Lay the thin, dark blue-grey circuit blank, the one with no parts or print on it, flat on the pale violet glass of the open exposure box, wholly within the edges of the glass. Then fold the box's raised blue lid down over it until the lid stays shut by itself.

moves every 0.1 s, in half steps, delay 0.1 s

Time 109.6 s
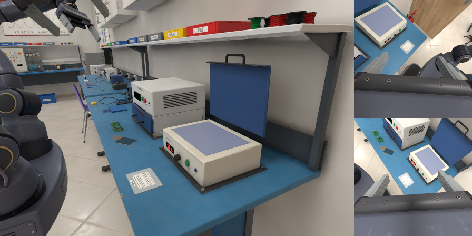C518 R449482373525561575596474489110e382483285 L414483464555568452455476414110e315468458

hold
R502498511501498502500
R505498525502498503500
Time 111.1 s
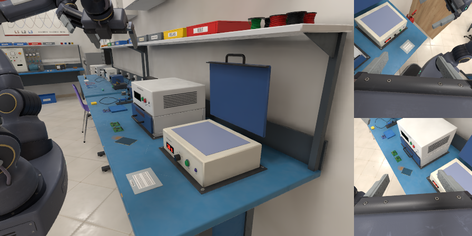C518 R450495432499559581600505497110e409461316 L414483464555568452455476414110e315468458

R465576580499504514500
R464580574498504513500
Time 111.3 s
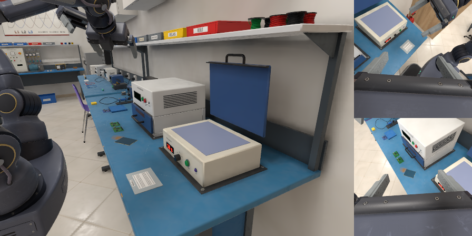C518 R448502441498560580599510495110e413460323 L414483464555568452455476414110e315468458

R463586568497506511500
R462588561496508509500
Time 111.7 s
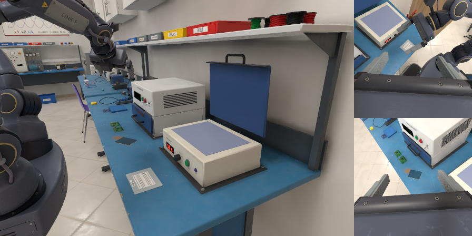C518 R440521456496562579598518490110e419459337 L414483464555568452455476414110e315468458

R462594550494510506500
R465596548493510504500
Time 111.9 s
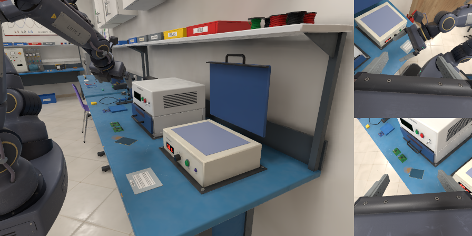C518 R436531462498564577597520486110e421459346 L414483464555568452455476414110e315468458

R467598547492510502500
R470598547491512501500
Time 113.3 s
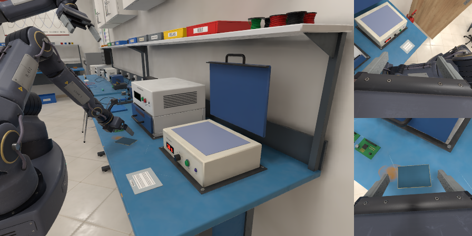C518 R428596495530574560589500455110e390491414 L414483464555568452455476414110e315468458

hold
hold
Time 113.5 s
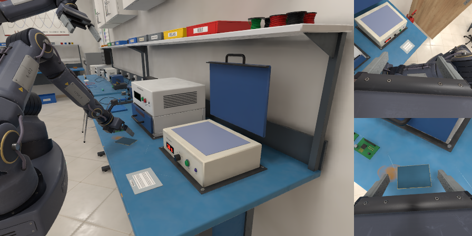C518 R428596495531574560589500454110e390492415 L414483464555568452455476414110e315468458

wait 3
R500498496
hold
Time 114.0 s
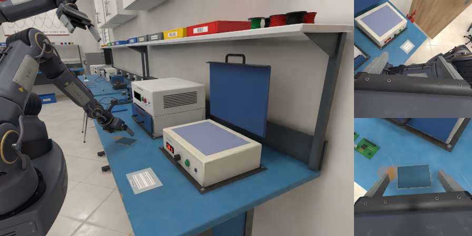C518 R428596495531574560589500454110e390492415 L414483464555568452455476414110e315468458

hold
R499500498
R502508503
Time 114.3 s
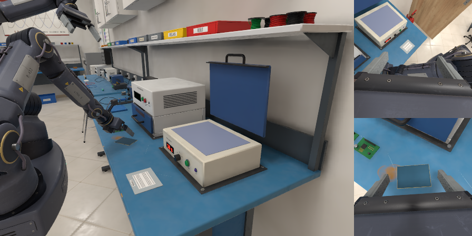C518 R428596495531574560589500454110e390492415 L414483464555568452455476414110e315468458

R504518511
R507532517
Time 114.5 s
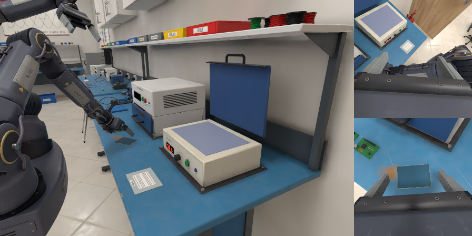C518 R428597496531574560589500454110e391492415 L414483464555568452455476414110e315468458

R507538517499502498500
R504538511
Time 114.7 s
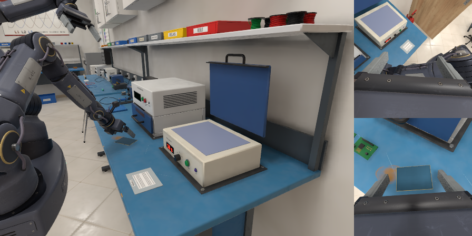C518 R429600498531574560589500454110e391496417 L414483464555568452455476414110e315468458

R501532506500500500500
R500520500
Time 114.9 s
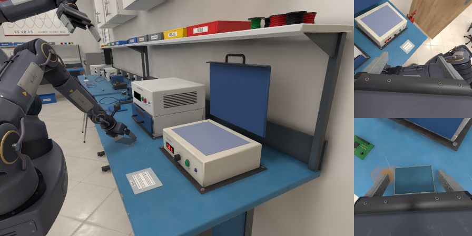C518 R430605499532574559589499454110e390500420 L414483464555568452455476414110e315468458

R502510499
R499504498
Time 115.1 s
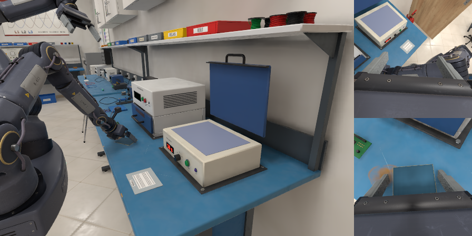C518 R430607500531574559589500454110e392502421 L414483464555568452455476414110e315468458

R499504498500500500493
hold
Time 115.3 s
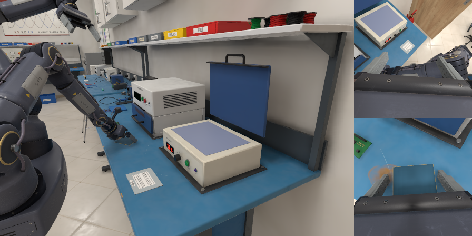C518 R430607500531574560589500454110e393501421 L414483464555568452455476414110e315468458

R501504497499500498493
hold
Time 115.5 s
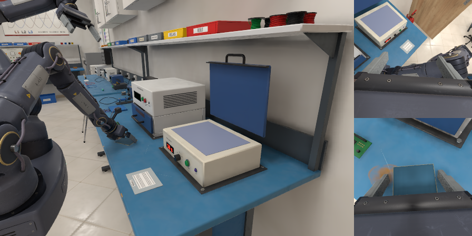C518 R430607500531574560589500454110e394501421 L414483464555568452455476414110e315468458

hold
R504504495499502498493
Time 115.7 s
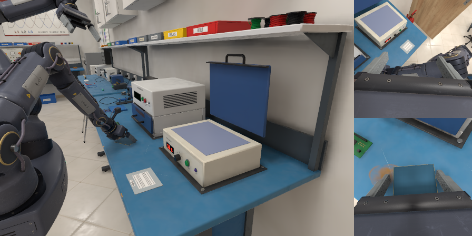C518 R429607500531574560589500454104e394501421 L414483464555568452455476414110e315468458

hold
R500504496499500498493
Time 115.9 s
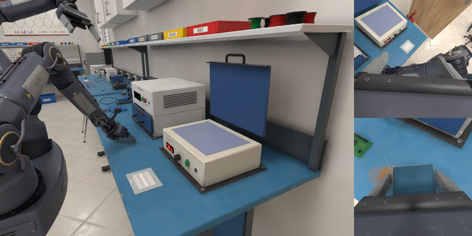C518 R430607500531574560589500454099e394502421 L413483464555568452455476414110e315468458

hold
R501504495497500499493
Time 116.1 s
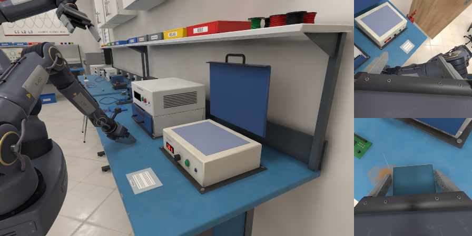C518 R430607500531574560589500454099e394501421 L414483464555568452455476414110e315468458

R501498495
R501488495
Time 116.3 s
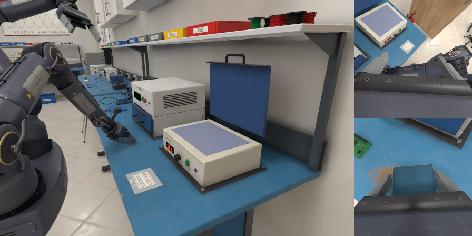C518 R430607500531574560589500454099e394501421 L414483464555568452455476414110e315468458

R500472496
R498454497
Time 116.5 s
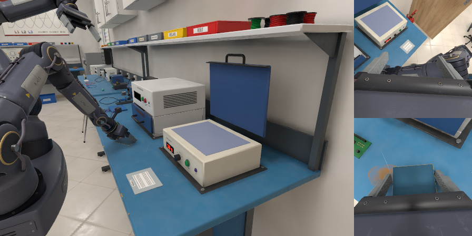C518 R430607500531574559589500454099e392501420 L414483464555568452455476414110e315468458

R499452498
R499462498
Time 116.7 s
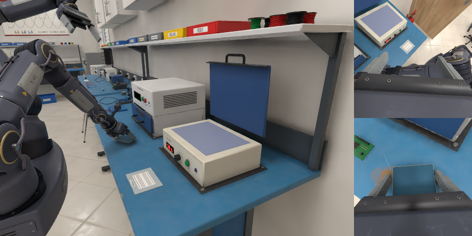C518 R430604500531574559589500454099e389499419 L414483464555568452455476414110e315468458

R499476498
R501488497
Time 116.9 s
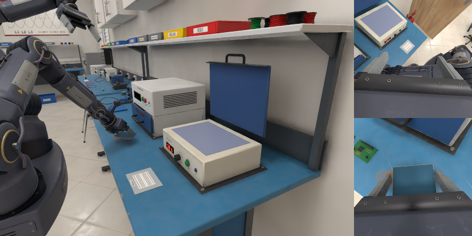C518 R430599500531574559589500454099e386497418 L414483464555568452455476414110e315468458

hold
hold
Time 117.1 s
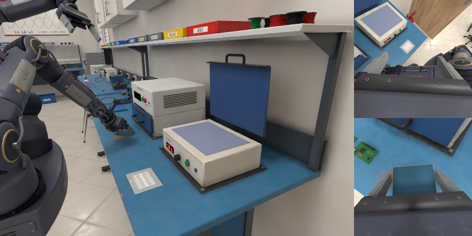C518 R430597500531574559589499454099e385497417 L414483464555568452455476414110e315468458

R509486492
R526470485500502500500
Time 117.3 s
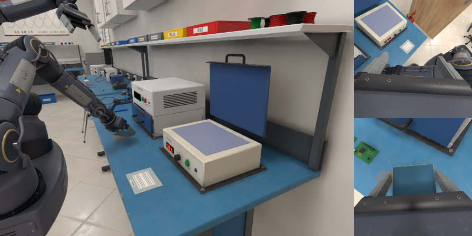C518 R430597500531574559589499454099e385497417 L414483464555568452455476414110e315468458

R549450472500508500500
R567438464502514499500
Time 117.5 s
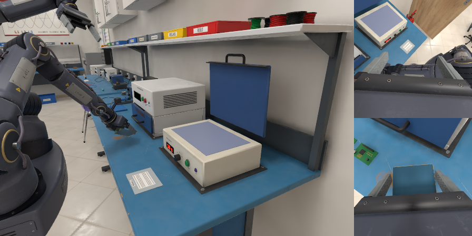C518 R432594498532574559588500453099e386495416 L414483464555568452455476414110e315468458

R580434454500516500500
R583442452500518500500
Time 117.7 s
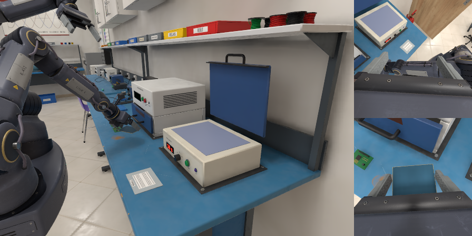C518 R439588495534574558586500449099e387491413 L414483464555568452455476414110e315468458

R588450449500518500500
R593454444500520500500
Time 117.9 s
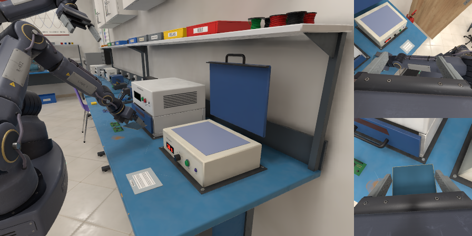C518 R448582490537574556583500444099e388487411 L414483464555568452455476414110e315468458

R596462442500520500500
R596468442502520499500
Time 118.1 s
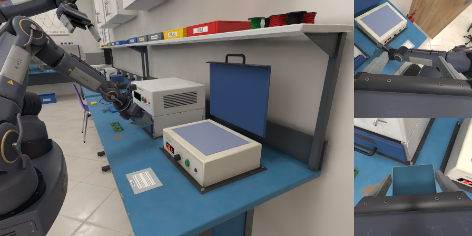C518 R455578486540574554580500440099e390485409 L414483464555568452455476414110e315468458

R598474441502520499500
R597478444500520500500
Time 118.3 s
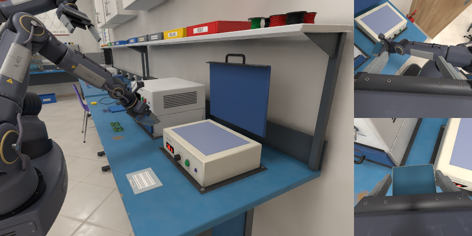C518 R465575480544574551575500434099e394483408 L414483464555568452455476414110e315468458

R599484443500520500500
R599490443499520498500
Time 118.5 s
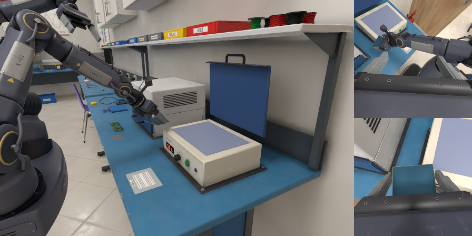C518 R478572473548574547569501428099e398483408 L414483464555568452455476414110e315468458

R602496444499520498500
R599500448500520500500
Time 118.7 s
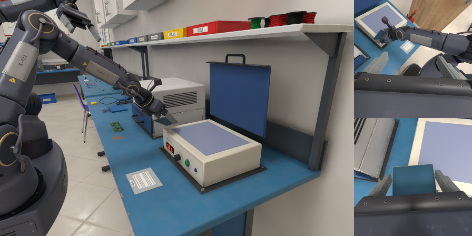C518 R488571467552574543564500423099e403483408 L414483464555568452455476414110e315468458

R599504448502520499500
R595508452502518499500
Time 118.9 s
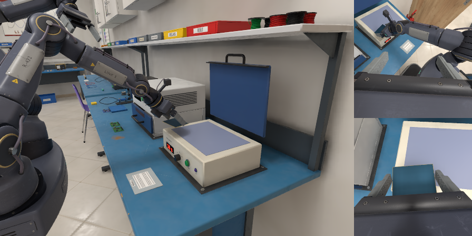C518 R496571463554574540560500420099e408485409 L414483464555568452455476414110e315468458

R590514460502514499500
R584518465500514500500
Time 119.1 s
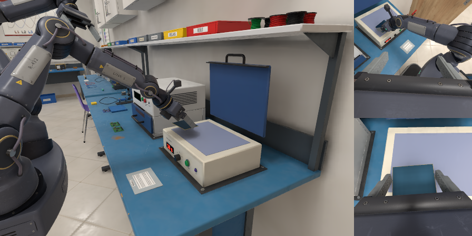C518 R509572457557574536553500415099e414487410 L414483464555568452455476414110e315468458

R574520471500512500500
R561520478500508500500
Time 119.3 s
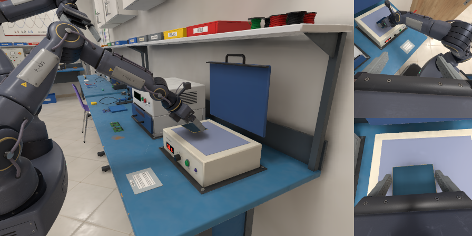C518 R518574454559574533548500413099e420491411 L414483464555568452455476414110e315468458

R548522486
R534524492
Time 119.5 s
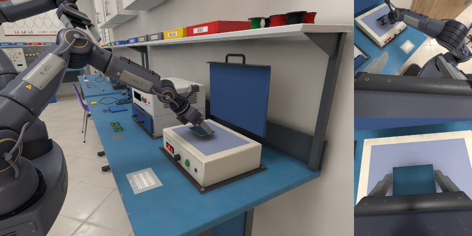C518 R525576451560574531546500411099e424495412 L414483464555568452455476414110e315468458

R518522494
R503516498502500499511
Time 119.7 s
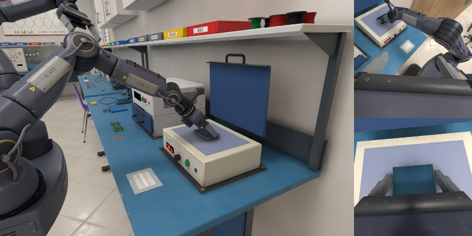C518 R529579451560574530545500411099e428497412 L414483464555568452455476414110e315468458

R496510498
R498504497
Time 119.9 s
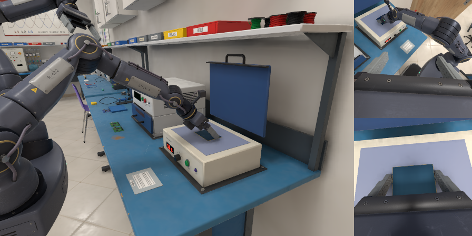C518 R530581451560574531545500411099e430498412 L414483464555568452455476414110e315468458

hold
hold
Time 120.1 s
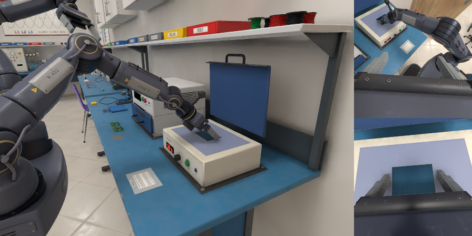C518 R530581450560574531545501411110e430498411 L414483464555568452455476414110e315468458

hold
hold
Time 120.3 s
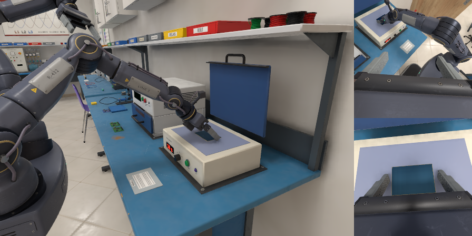C518 R530581450560574531545501411110e430498411 L414483464555568452455476414110e315468458

R497484499
R496464498496498498500
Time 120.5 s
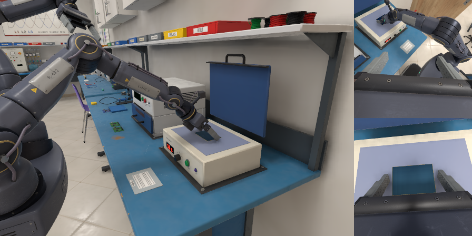C518 R530581450560574531545500411110e430498411 L414483464555568452455476414110e315468458

R499442494490494487500
R499434494483488478500
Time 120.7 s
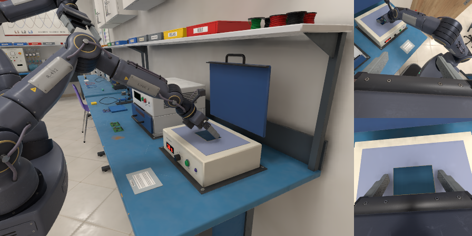C518 R529578451560574530546499411110e428497412 L414483464555568452455476414110e315468458

R500432496478486474500
R502432496477486472460
